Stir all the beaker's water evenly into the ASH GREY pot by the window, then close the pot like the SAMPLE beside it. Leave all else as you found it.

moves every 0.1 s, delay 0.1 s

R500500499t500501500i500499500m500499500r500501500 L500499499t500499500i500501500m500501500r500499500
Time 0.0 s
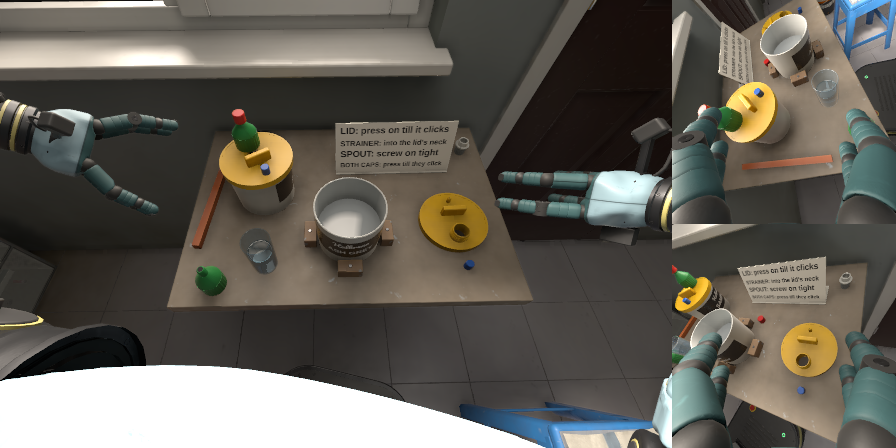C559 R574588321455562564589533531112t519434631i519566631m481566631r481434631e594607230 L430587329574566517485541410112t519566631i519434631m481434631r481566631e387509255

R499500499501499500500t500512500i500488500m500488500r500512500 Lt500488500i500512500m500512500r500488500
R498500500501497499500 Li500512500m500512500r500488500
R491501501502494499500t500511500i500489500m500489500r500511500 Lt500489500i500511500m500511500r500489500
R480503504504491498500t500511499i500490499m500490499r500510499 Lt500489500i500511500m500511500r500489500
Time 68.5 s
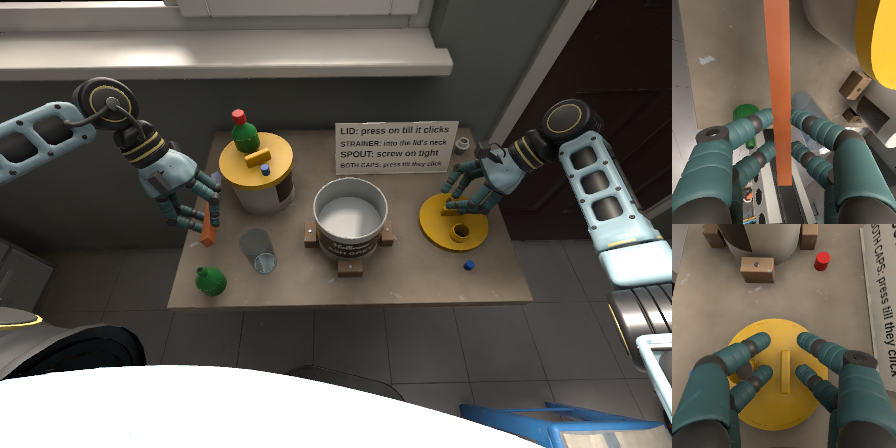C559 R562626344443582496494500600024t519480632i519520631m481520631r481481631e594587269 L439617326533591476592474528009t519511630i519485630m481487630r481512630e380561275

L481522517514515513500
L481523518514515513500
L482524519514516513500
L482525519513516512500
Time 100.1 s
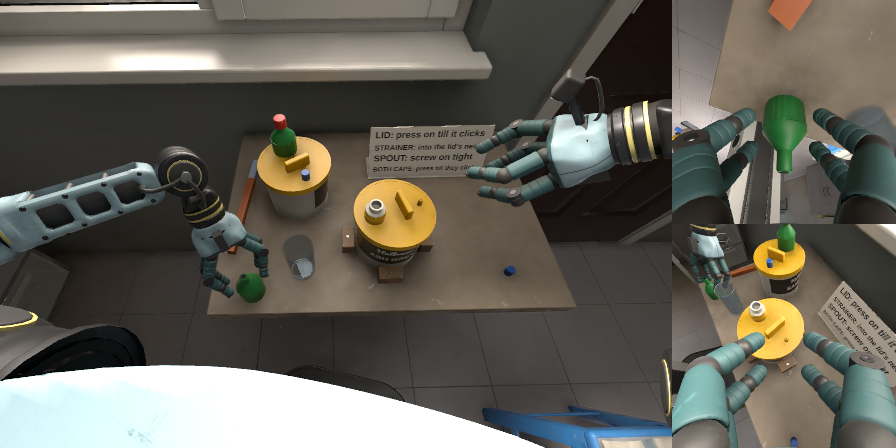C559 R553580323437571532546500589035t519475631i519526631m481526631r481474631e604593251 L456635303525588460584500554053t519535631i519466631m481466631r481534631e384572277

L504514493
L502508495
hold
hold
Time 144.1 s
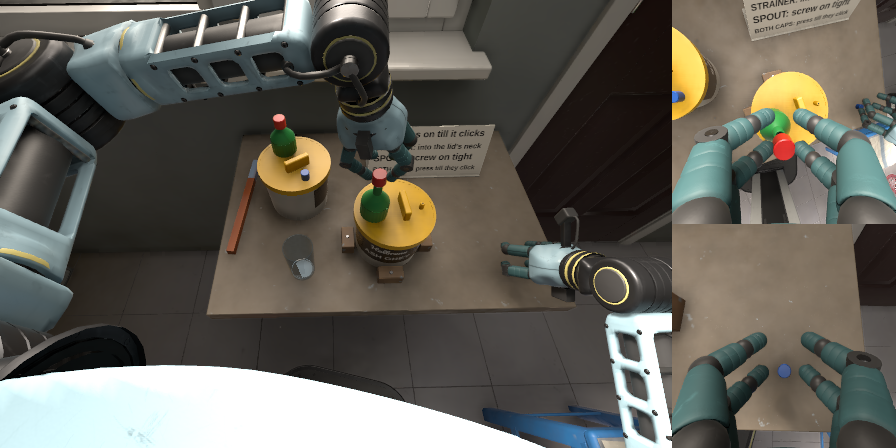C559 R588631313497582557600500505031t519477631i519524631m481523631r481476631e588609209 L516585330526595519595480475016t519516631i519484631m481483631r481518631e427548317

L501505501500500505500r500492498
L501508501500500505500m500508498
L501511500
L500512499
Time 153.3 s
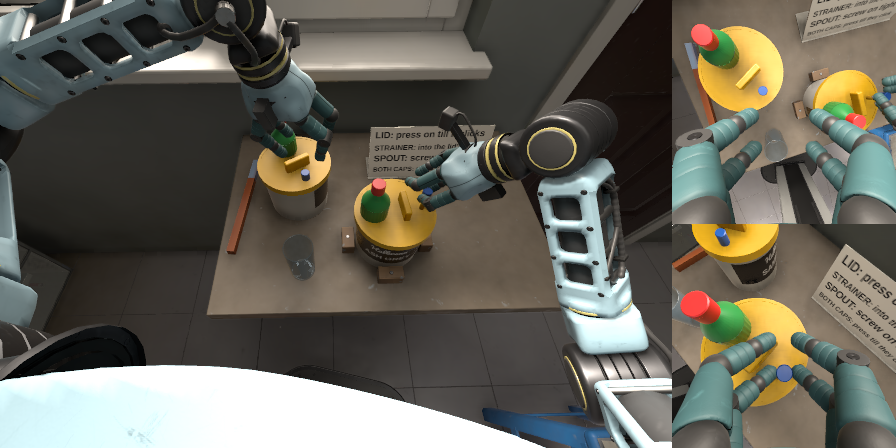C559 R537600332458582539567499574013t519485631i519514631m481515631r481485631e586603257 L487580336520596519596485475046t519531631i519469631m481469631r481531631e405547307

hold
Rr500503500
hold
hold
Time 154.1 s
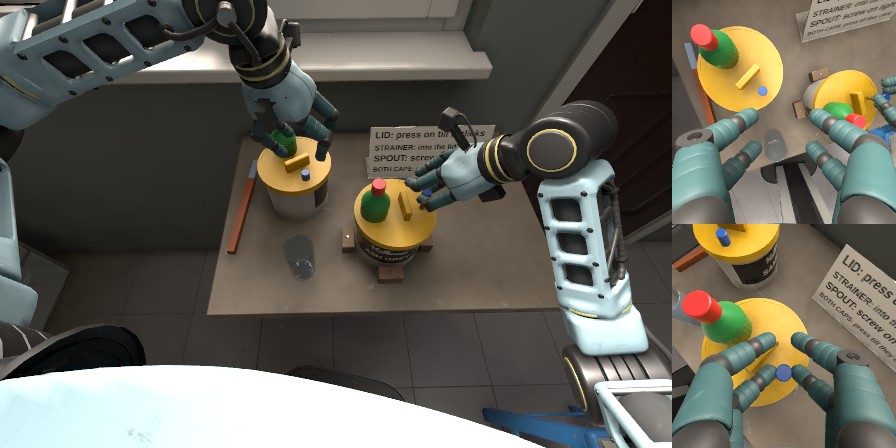C559 R536600332458582539567499574013t519485631i519514631m481514631r481485631e586603256 L487580336520596519596485475046t519531631i519469631m481469631r481531631e405547307

hold
R501504499500500501500
R501508499
R502512498
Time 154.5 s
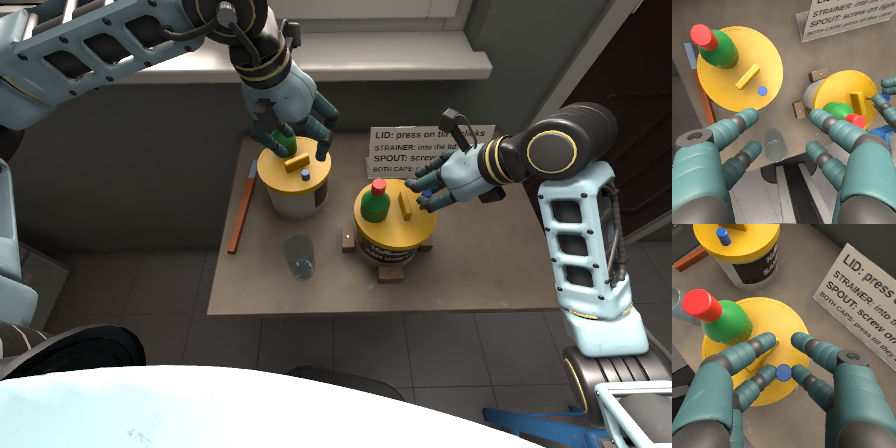C559 R537601332457582539567500574013t519485631i519514631m481514631r481485631e586603256 L487580336520596519596485475046t519531631i519469631m481469631r481531631e405547307

R501514498r500505498
R501514498
R500512499
hold
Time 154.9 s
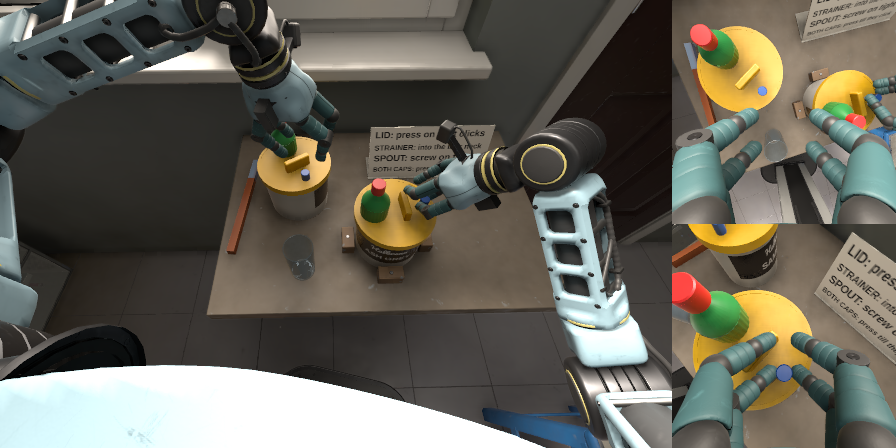C559 R537605331457581539567500574013t519485631i519514631m481514631r481486631e586605253 L487580336520596519596485475046t519531631i519469631m481469631r481531631e405547307

hold
R500502500499500500500m500496498
hold
hold
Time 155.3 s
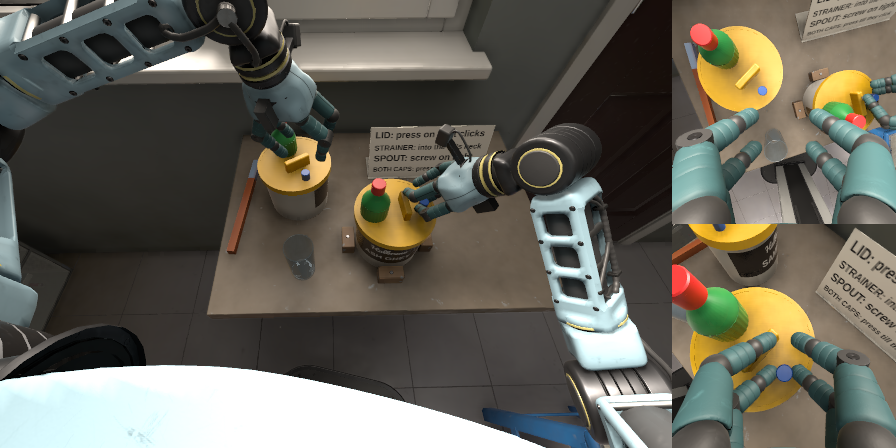C559 R537607332456581539567501574012t519486631i519514631m481515631r481486631e586605253 L487580336520596519596485475046t519531631i519469631m481469631r481531631e405547308

hold
Rt500486500i500512500m500510499r500491499
Rt499483500i500513500m500513499r500487499
R500501499t499481500m500514500r500486499
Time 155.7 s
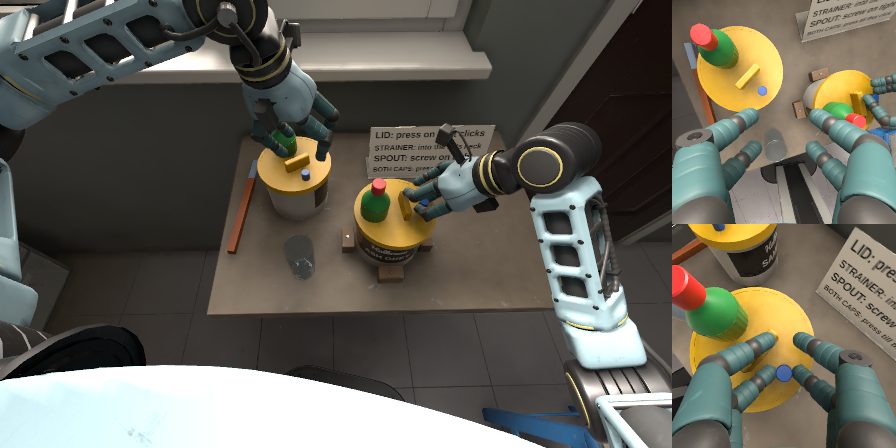C559 R537607332456581539567501574021t519482630i519519631m481518630r481483631e586605253 L487580336520596519596485475046t519531631i519469631m481469631r481531631e405547307

Rt499486501i500506500m500507501r500492501
hold
Rt500502501
Rt501506500
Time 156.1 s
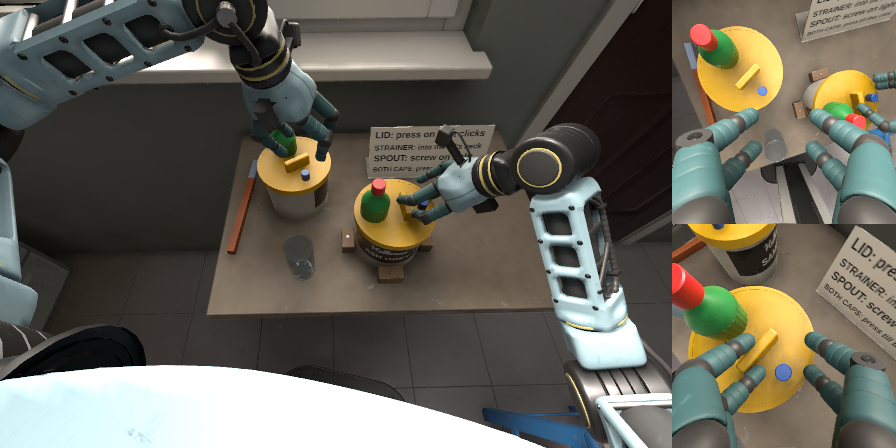C559 R537607331457582538567501574045t518465631i519527631m481528631r481473631e586605252 L487580336520596519596485475046t519531631i519469631m481469631r481531631e405547307

hold
Rt500502500i500497500m500497500r500502500
Rt500507498i500488497m500488497r500511497
R500495499t500501500i500501500m500501500r500499500
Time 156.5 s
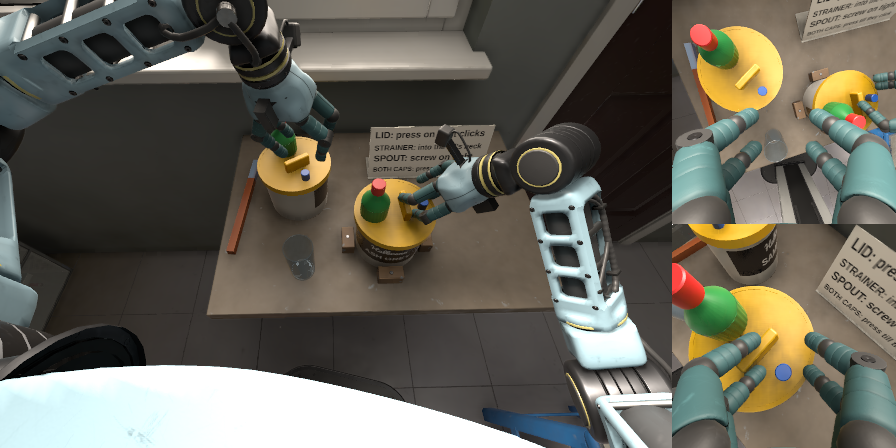C559 R537607331457582538567501574039t519471631i519526631m481526631r481474631e586605252 L487580336520596519596485475046t519531631i519469631m481469631r481531631e405547307

R500488499m500503500
R501484501t500498501i500506501m500506501
R503484503
R507488507
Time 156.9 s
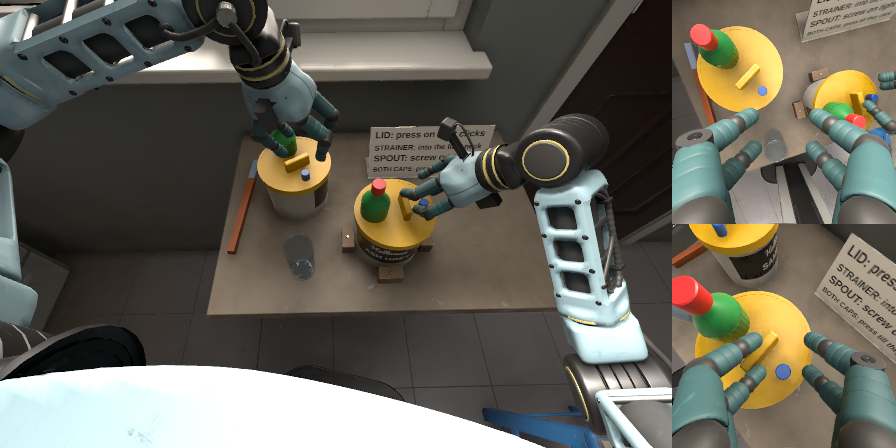C559 R537603332457582538567501574038t519472631i519527631m481527631r481474631e586605254 L487580336520596519596485475046t519531631i519469631m481469631r481531631e405547307

R512494512
R513500513
R510504509
R505507504
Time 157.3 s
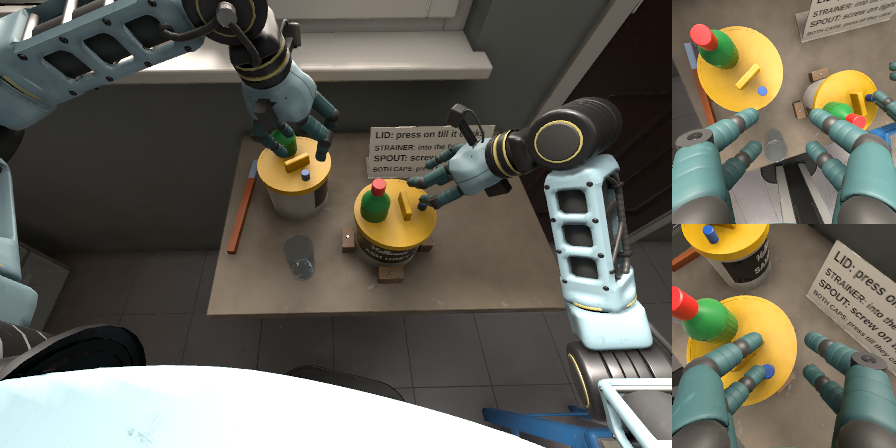C559 R541602336457582538567501574038t519472631i519527631m481527631r481473631e587602257 L487580336520596519596485475046t519531631i519469631m481469631r481531631e405547307

R501510502501500500500
R499511501
R498513501
R499514501
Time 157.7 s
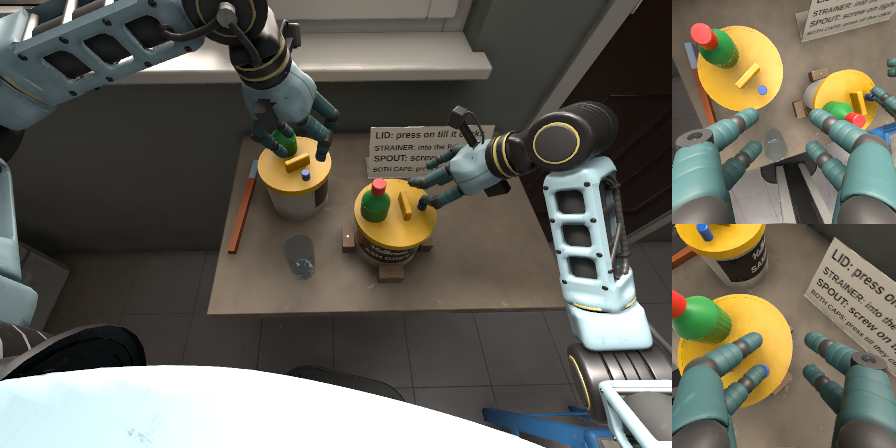C558 R541603337456581539567501574038t519472631i519527631m481527631r481473630e587603257 L487580336520596519596485475046t519531631i519469631m481469631r481531631e405547308

Rr500499502
hold
hold
R500506502r500498504
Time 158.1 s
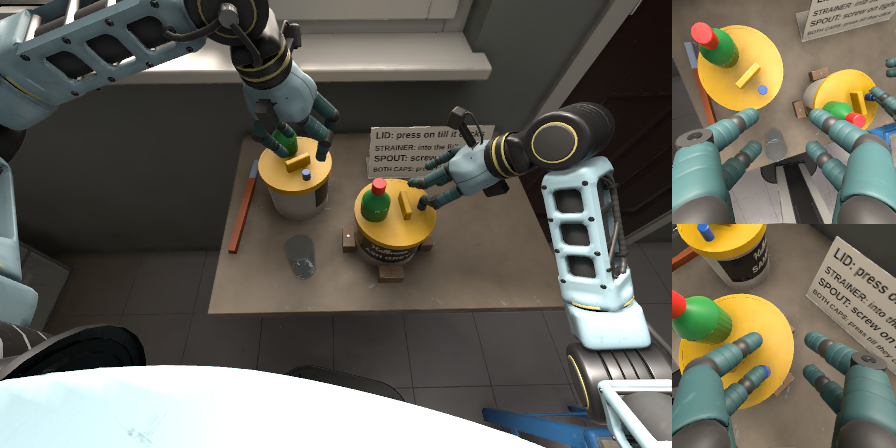C558 R541604337455581538567502574038t519472631i519527631m481527631r481474629e587603258 L487580336520596519596485475046t519531631i519469631m481469631r481531631e405547308

R501499501
R505488496r500497504
R512478487r500498503
R524476473r500499501e525493485
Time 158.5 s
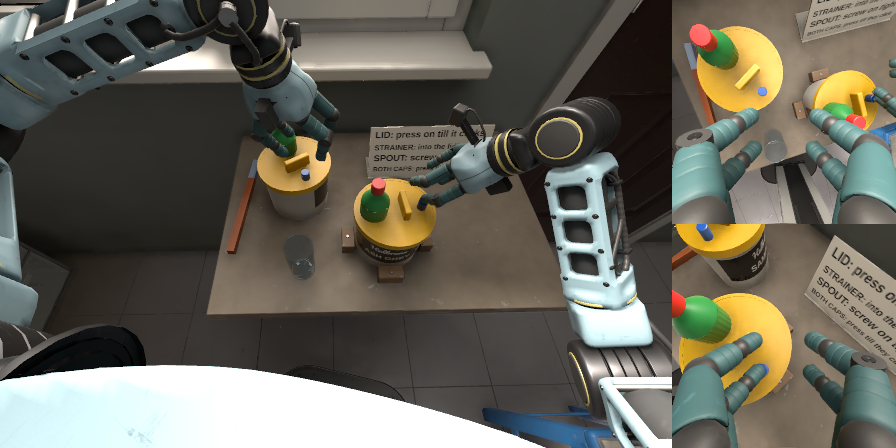C559 R542602336456582537567502574038t519472631i519527631m481527631r481471632e586602257 L487580336520596518596485475046t519531631i519469631m481469631r481531631e405547307

R535482459r500501499e537492469 L500498497
R542487452e545489457
R545488450r500501498e544486452
R543488453e538485452
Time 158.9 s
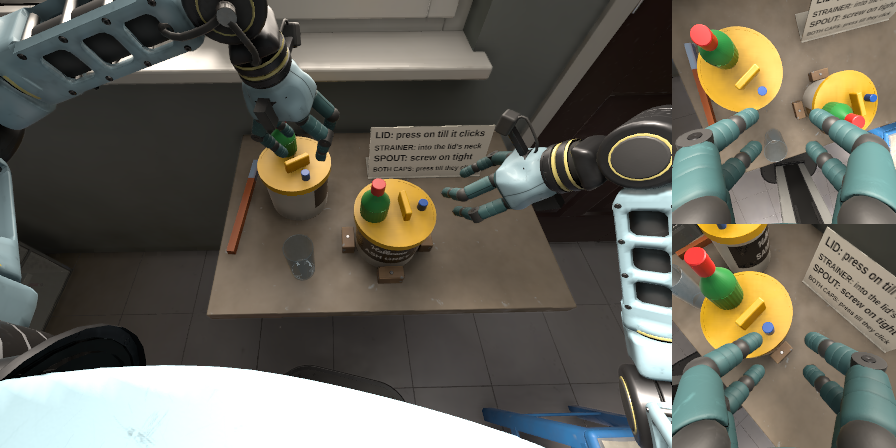C559 R555595322457581540568500574038t519472631i519527631m481527631r481472632e601599245 L487580336520596519596485475046t519531631i519469631m481469631r481531631e405547307

R539489457e534480451
R529492466e524483460
R520494476
R511497486
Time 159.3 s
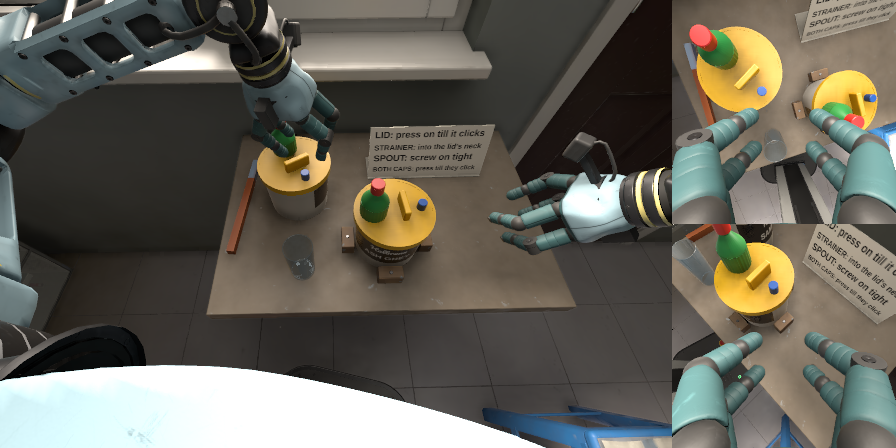C559 R566592310457581540567500574038t519472631i519527631m481527631r481472631e609595232 L487580336520596519596485475046t519531631i519469631m481469631r481531631e405547308

hold
hold
hold
hold
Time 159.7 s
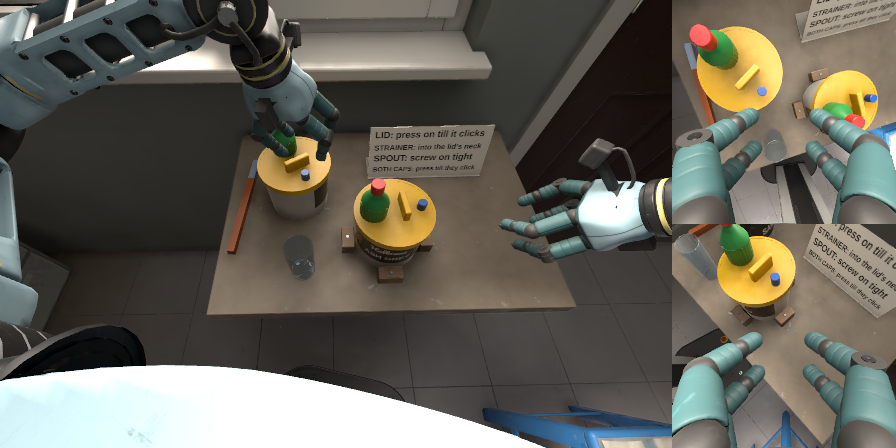C559 R568592308457581539567500574038t519472631i519527631m481527631r481472631e610594229 L487580336520596519596485475046t519531631i519469631m481469631r481531631e405547307

hold
hold
hold
hold
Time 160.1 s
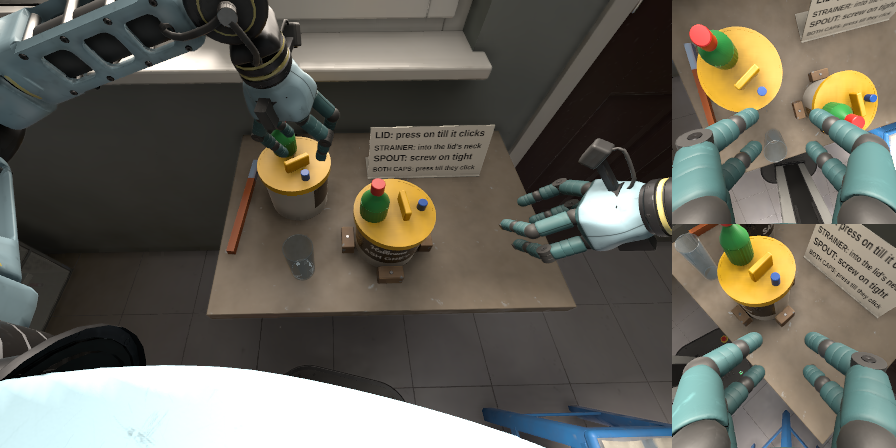C559 R568592308457581539567501574038t519472631i519527631m481527631r481472631e610594229 L487580336520596519596485475046t519531631i519469631m481469631r481531631e405547307

hold
hold
hold
hold
